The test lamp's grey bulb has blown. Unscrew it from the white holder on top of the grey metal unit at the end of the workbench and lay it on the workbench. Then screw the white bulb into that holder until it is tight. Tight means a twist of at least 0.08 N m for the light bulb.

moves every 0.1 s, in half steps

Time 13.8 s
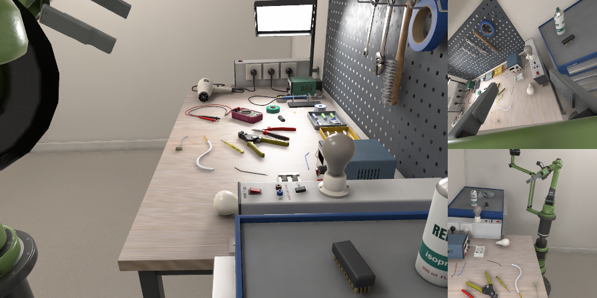C526 R464514383583553519500533405104

R500500500500500500482
R503500500503504500500
R507500499505508503500
R516502499515520508500
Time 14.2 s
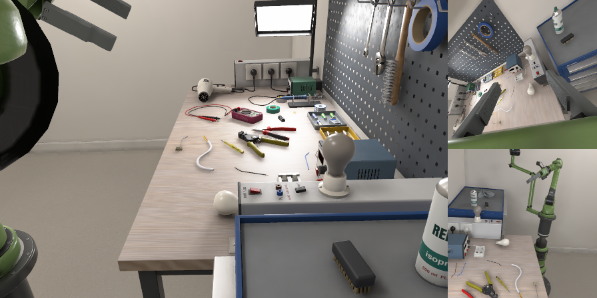C526 R465514383582554517496535407086

R527504500526536511500
R538508501540552515500
R549510501552564516500
R557516500559574515500
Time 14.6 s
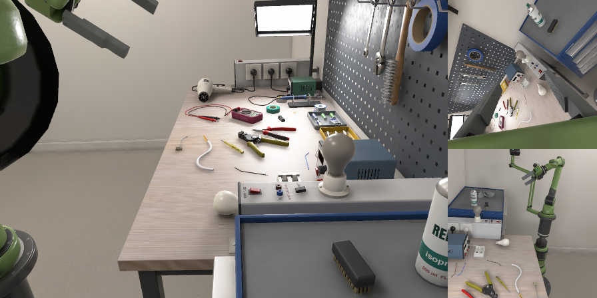C526 R474516383580560502458559431086

R559518500560576513500
R558522502562578509500
R558524505563580505500
R556526506564580502500
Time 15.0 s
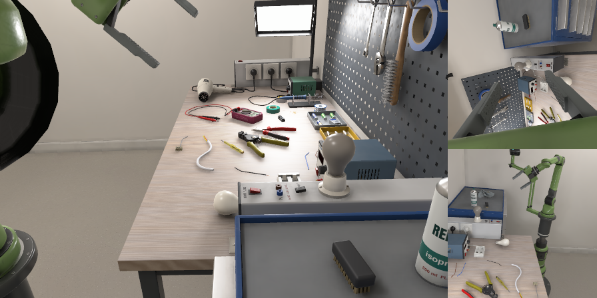C526 R486520384573568487431573494086

R556528506562578501500
R558530507561580496500
R558530507560580495500
R555530507558580493500
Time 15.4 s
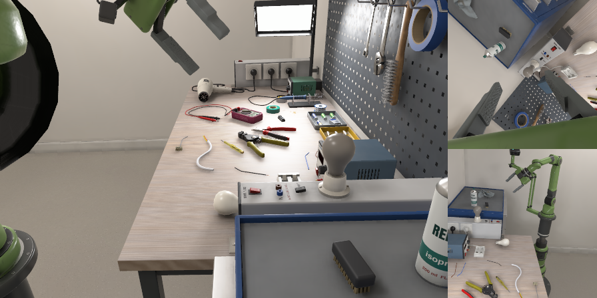C526 R498527385564574479449561561086

R555534507559582491500
R553536509557582489500
R555536510557582486500
R555534510556582485500
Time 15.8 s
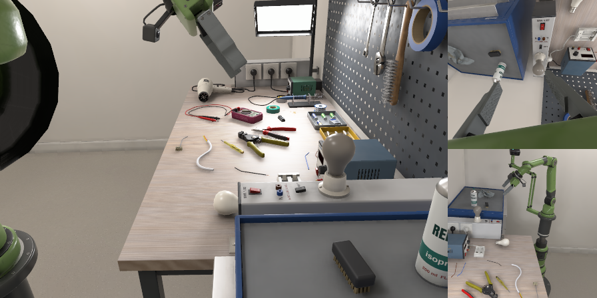C526 R510534387556579475502529596086

R555536510553584485500
R552538510553584485500
R553540511553584485500
R553538509552584483500
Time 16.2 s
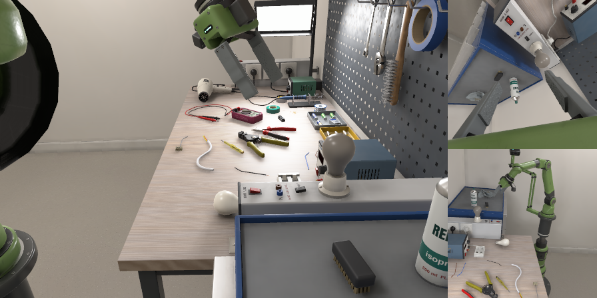C526 R521542389548584474559491581086

R553538509551586482500
R553540509551586482500
R552540510548586481500
R552542510548586481500
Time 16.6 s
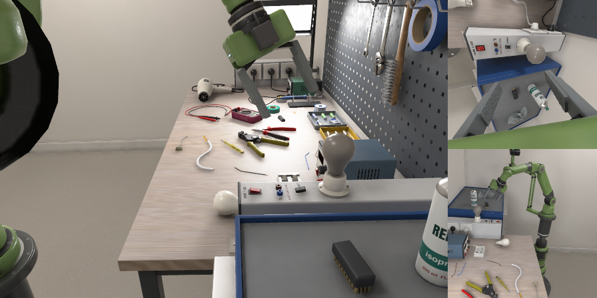C526 R532550391543587475590462523086

R552542510548586481500
R552542507548586481500
R552544507546588483500
R551544506546586483500
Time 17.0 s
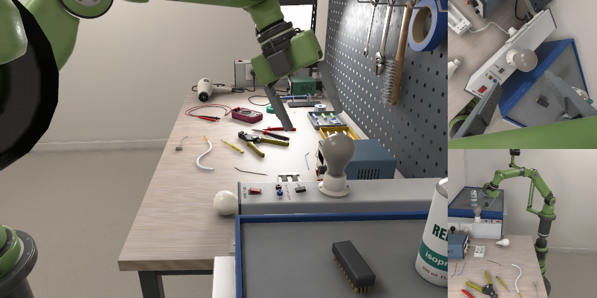C526 R543560393540589479576455454086

R549546504543586483500
R547544501539576484500
R543546500532562488500
R537546496525546491500
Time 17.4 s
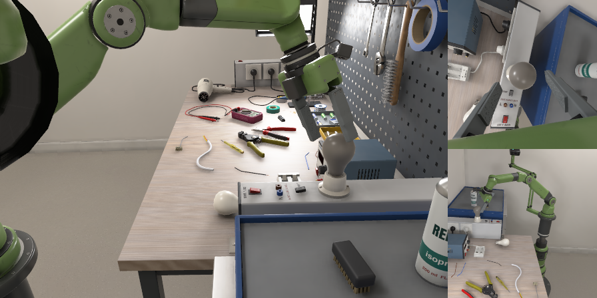C526 R552569393539591482538467413086

R529548493514528495500
R522540494507512496500
R516534497
R510524496
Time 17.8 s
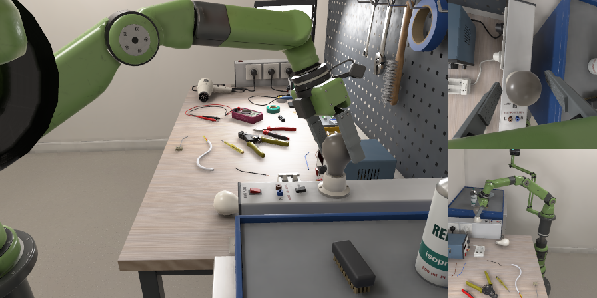C526 R556577392539591484529471409086

R507516496
R503506497
hold
R500500500
hold
R500500500500500500467
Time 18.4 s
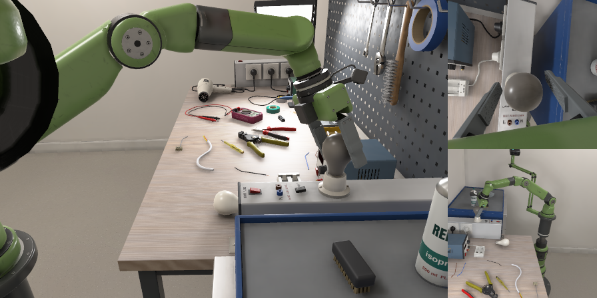C526 R557579391539591484529471409086

R497496500
R492492500
R492492500
hold
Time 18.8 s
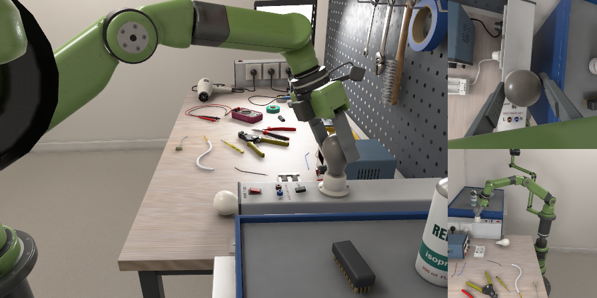C526 R555577391539591484529471409058

hold
hold
R500498500500482500500
R500498503499454501497
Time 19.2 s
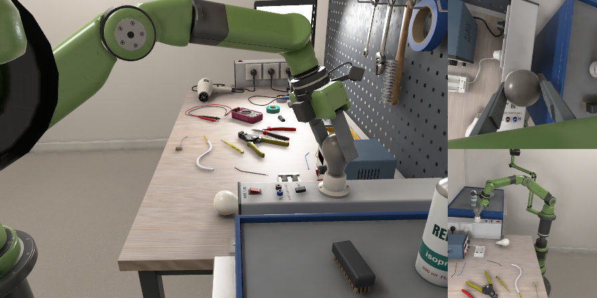C526 R556577391540591487537471412055

R501500504495428507497
R498500504488410513500
R498500504481400515497
R497500503477398513500
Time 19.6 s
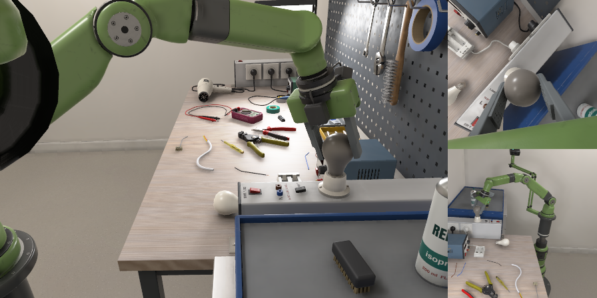C526 R555578392535594504584471455055

R499500501475398509500
R500500503473398503500
R500498503470398497500
R500498503471398491500
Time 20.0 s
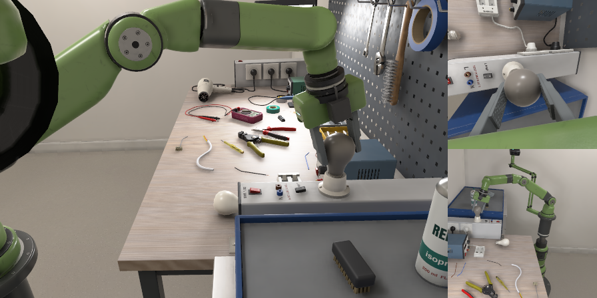C526 R555577392528596508592471527055

R501500504471398486500
R501500504474398480500
R501500507480398475500
R500500508485398471500
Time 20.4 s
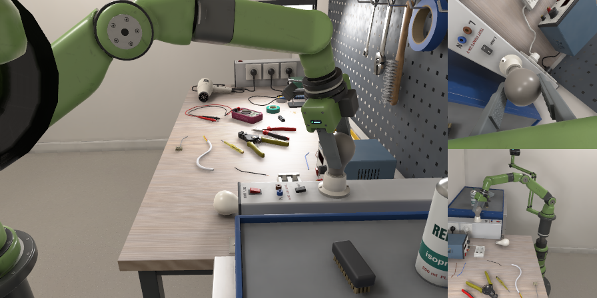C526 R556577392534593514545471584055

R497500508490400474506
R494500508495402480500
R493500507501408489500
R491502505503416495500
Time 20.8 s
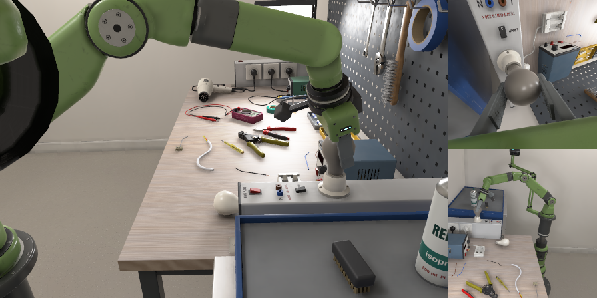C526 R555577394529589534479471593055

R491502502501436499500
R493502501501468499500
hold
hold
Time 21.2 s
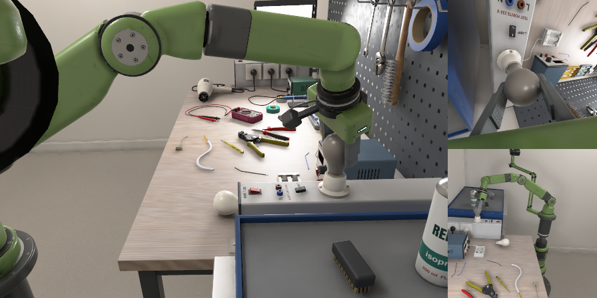C526 R555577394523589540459472587055

R496502498500500503513
hold
R496502498501500501500
hold
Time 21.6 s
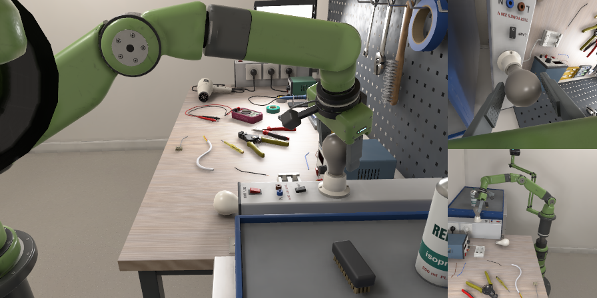C526 R555577394522589540459471586068

R500500500501504501500
R500502500501526510500
R501502499502556520500
R500500497506584527500
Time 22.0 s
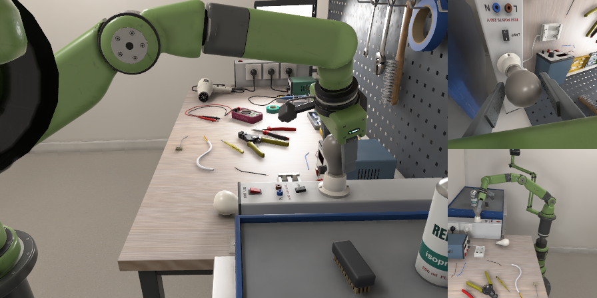C526 R555577394523591535485467593068

R502500496508604530500
R502500496511614528500
R502500496511618525500
R502500496513618521500
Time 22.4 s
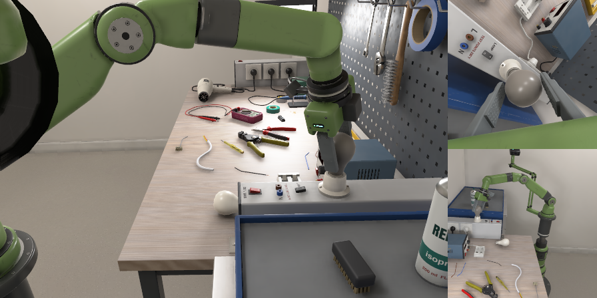C526 R555577393528593523554465577068

R502500496513618515500
R502500496516618509500
R500500497518620505500
R502500496520620501500
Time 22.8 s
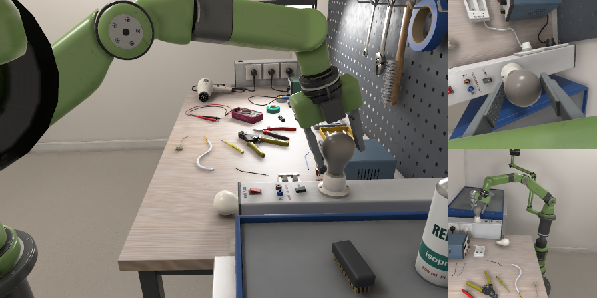C526 R555577392534594505594466496068

R502500496519618497500
R502500496522618491500
R500498497523616487500
R500500497522602486500
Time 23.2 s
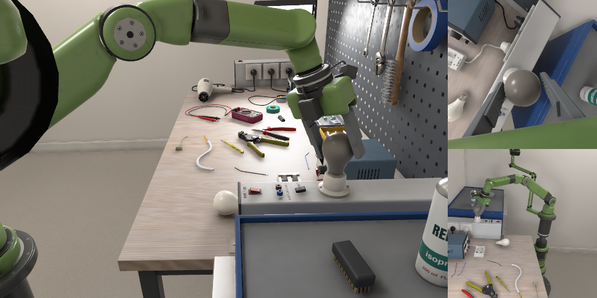C526 R555577391538592489557468424068

R500500497516584485500
R500500497510552491500
hold
hold
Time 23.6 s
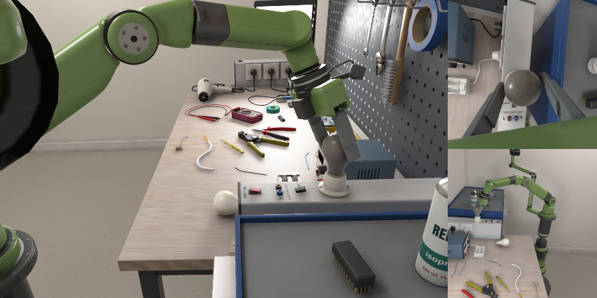C526 R555577391538591483529471409068

hold
R500500500500500500485
hold
hold
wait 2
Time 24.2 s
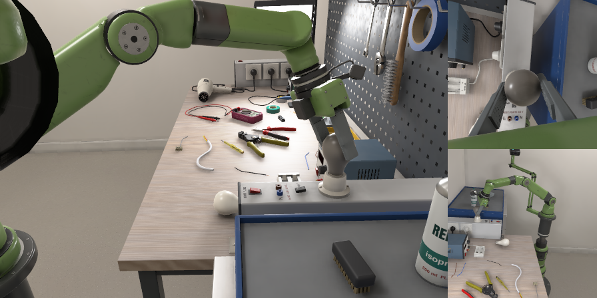C526 R555577391538591483529471409056

hold
R500500500500486500496
R501500501500460500500
R501500504497434503500
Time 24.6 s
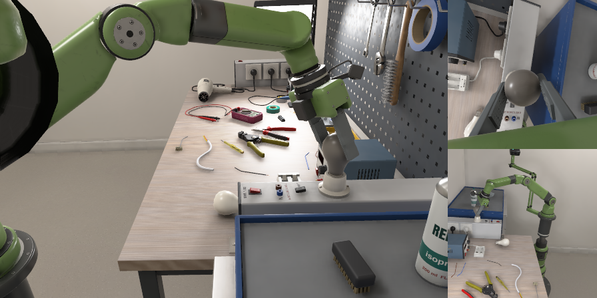C526 R556577391540591488540471413056

R498500504491414511500
R498500504482402516500
R499500501475398514500
R499500501473396508500
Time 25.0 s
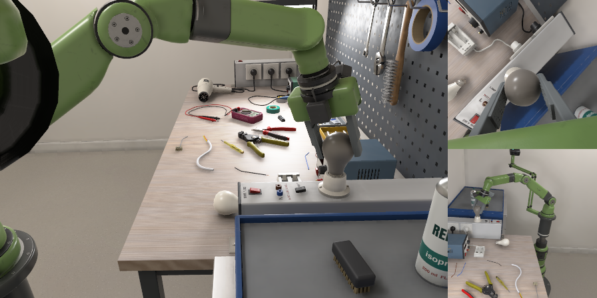C526 R555577392533594505587472459056

R500500503473396503500
R501500501470396497500
R501500501469398490500
R503500503470398484500
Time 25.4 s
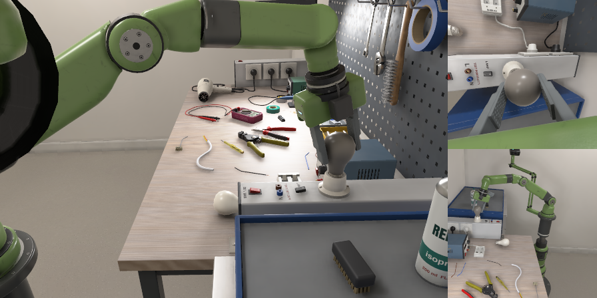C526 R555577392528596509590471532056

R503500503473398479505
R503500506477398475500
R501500507483400472500
R500500508489400472500
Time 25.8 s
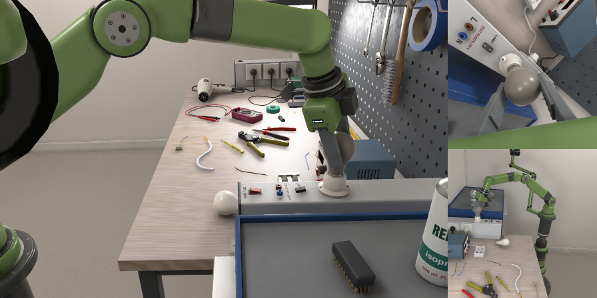C526 R556576392535592516540470587056

R495500510494402478500
R491500508498404486500
R490502507500414494500
R490502504501430499500
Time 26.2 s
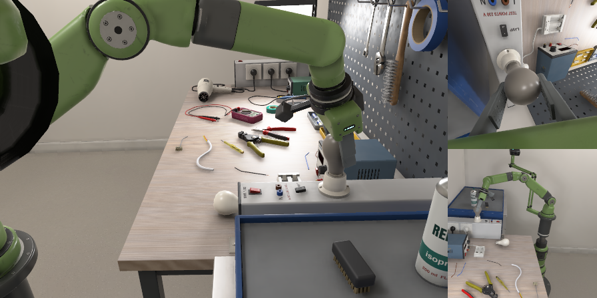C526 R556576394530589534481471594056

R490502501500462500500
hold
R493502498501498501500
hold
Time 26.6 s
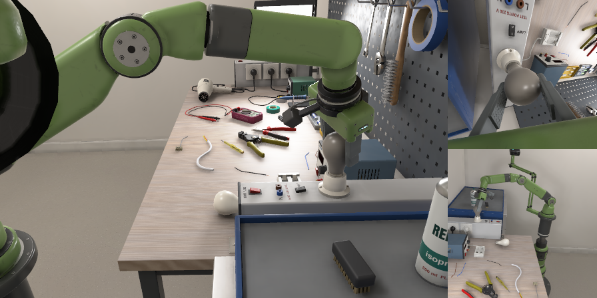C526 R555576394522589540459471586056

hold
R493502498500500503512
hold
hold
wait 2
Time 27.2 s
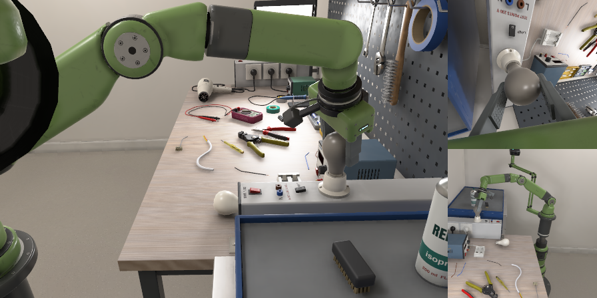C526 R555576394522589540458471586056

hold
hold
hold
R500500500500510503500
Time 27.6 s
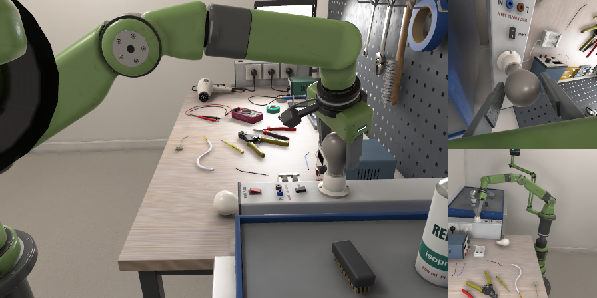C526 R554576394521589540459471587068

R501500499502536511500
R501502499505564520500
R500502497507590529500
R500500497508608530500
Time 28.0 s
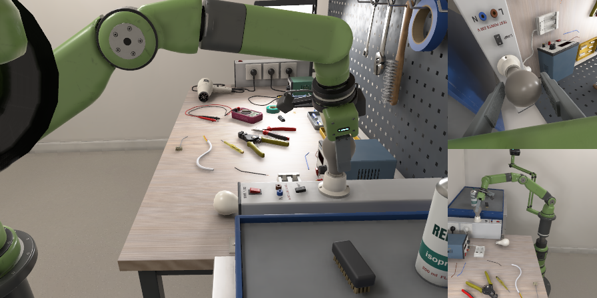C526 R555576394525592531511465593068

R502500496511616528500
R502500496513618523500
R502500496513618518500
R502500496515618514500
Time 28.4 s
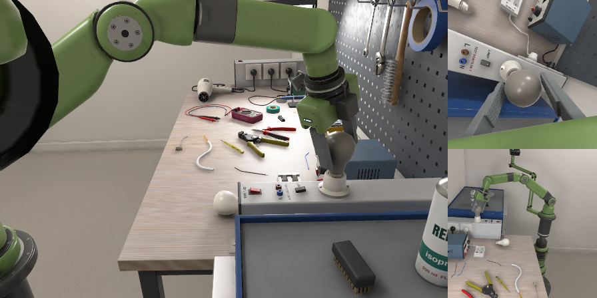C526 R555576393530594518574465558068

R502500496516620509500
R502500496518620505500
R502500496518618500500
R502500496520618493500
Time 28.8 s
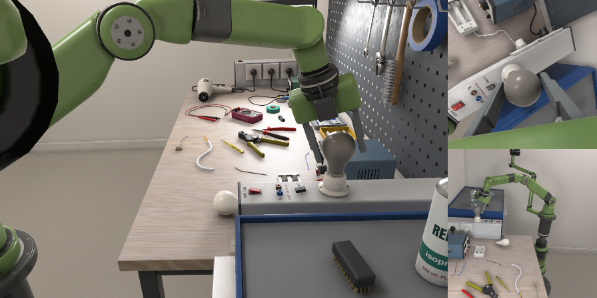C526 R555576392535594499589466469068

R500500497522618488500
R500498497523612487500
R502498496522598486500
R502500496516574485500
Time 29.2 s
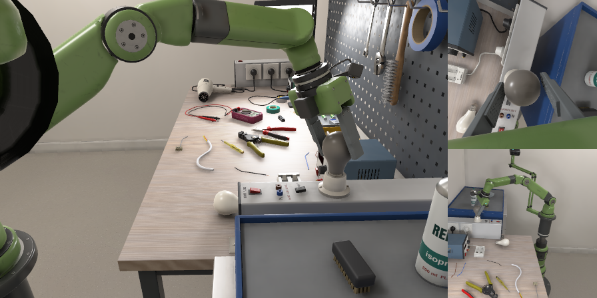C526 R555576391538592487546469417068

R500500500509540492500
hold
hold
hold
R499500499500500500485
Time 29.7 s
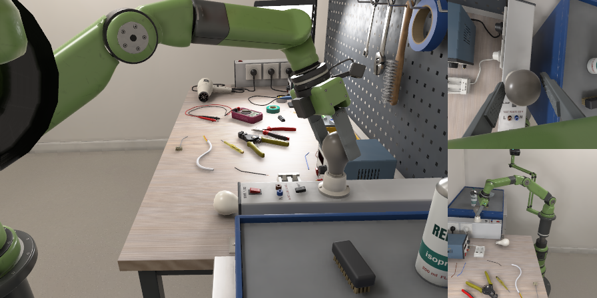C526 R555576391539591484529471409068

hold
hold
hold
R501500499
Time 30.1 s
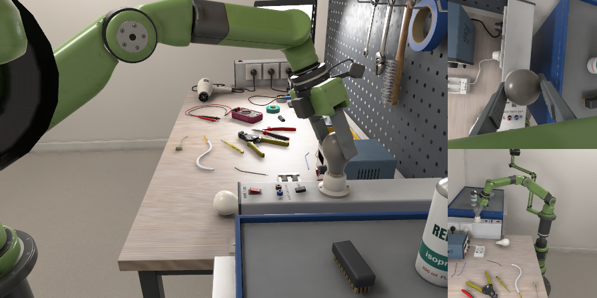C526 R555576391539591484529471409056

hold
R503500500500492500496
R503500503500466500500
R501500504497438503500
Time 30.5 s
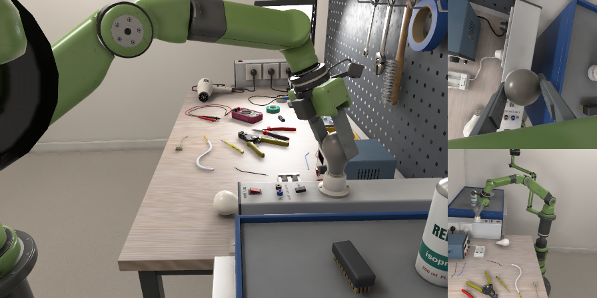C526 R555576391541591490543471414056

R501500504492414509500
R498500504484402515500
R500500503478400514500
R500500503475398511500
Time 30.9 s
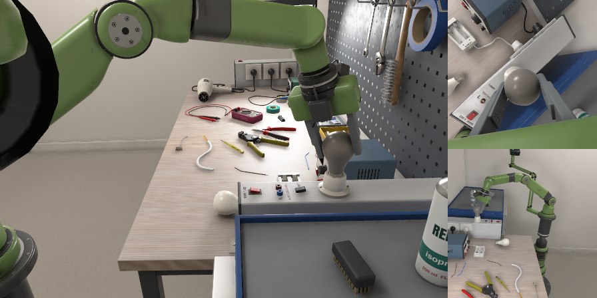C526 R555576392533594505589471465056

R500500503473398506500
R500500503473398500500
R501500504471398494500
R501500504471398488500
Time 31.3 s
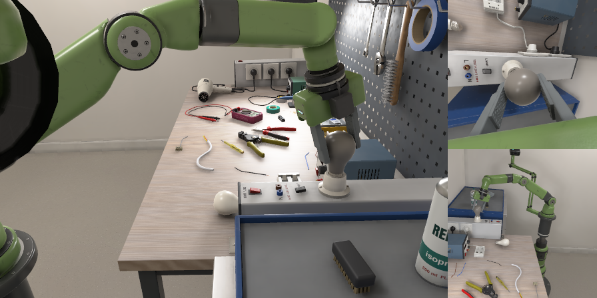C526 R555576392529595508587470538055

R501500504474400483500
R501500507477398477500
R501500507482400473500
R498500510486400472500
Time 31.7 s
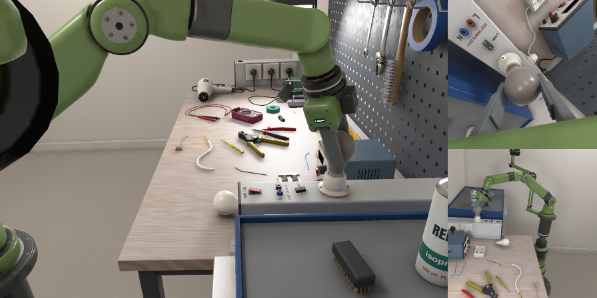C526 R556576392536592517535470589055

R495500510494402478500
R492500509498404486500
R491502508502412493500
R491502505503426497500
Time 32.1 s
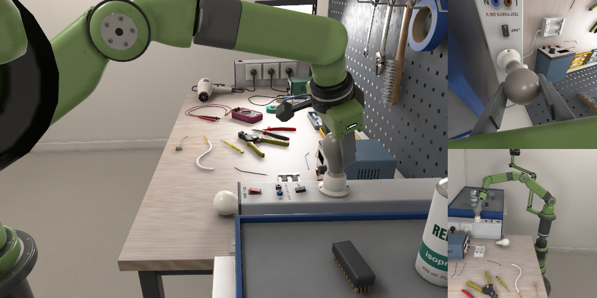C526 R555575394527589537471471591055

R493502504503454500500
hold
R496502501501498501500
hold
R494502500501500501513
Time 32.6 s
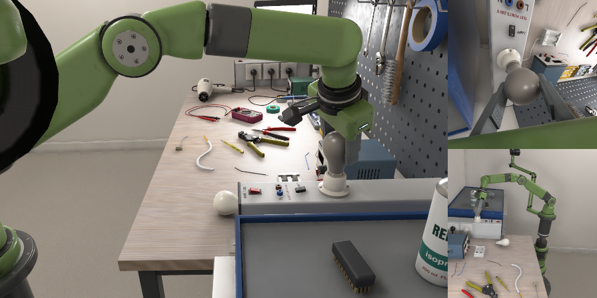C526 R555575394522589540459471586055

hold
hold
hold
hold
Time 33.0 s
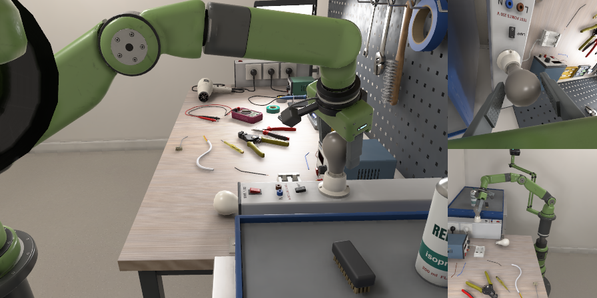C526 R554575394522589541459471586068

hold
R500500500500506503500
R501502499501530510500
R501502499502558520500
R501500499506586527500
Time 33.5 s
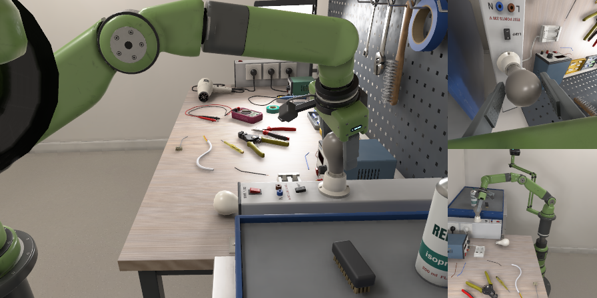C526 R555576394523590536479468592068

R501500499508604530500
R502500496511616528500
R502500496513618523500
R502500496515618519500
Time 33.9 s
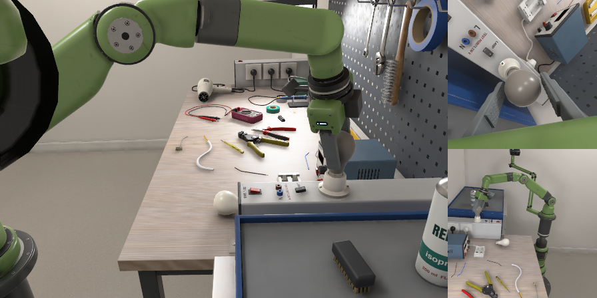C526 R555576393529593523555465575068

R500502497513618515500
R502500496515620511500
R502498496518618505500
R502500496518618500500
